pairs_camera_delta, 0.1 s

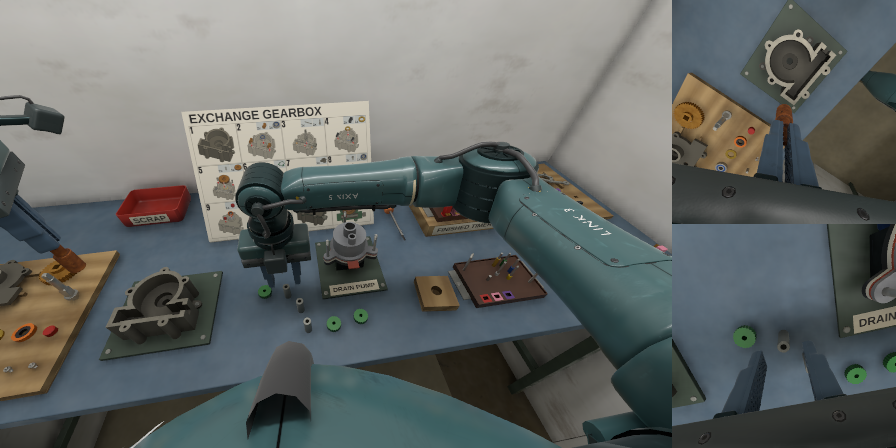R -100 104 504, 0 72 70, 99 -11 11, 38. L -378 20 340, 0 71 71, 55 59 -59, 5. Base. Head -9 45. Camera 1354, 0 -71 -70

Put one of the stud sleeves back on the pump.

R: position x=+0 y=+5 z=+4 rotation rx=+0.1 ry=-0.1 rz=+0.2 | L: position x=+0 y=+0 z=+0 grip=-5 | base forward=+0 left=+0 turn_left=+0.0
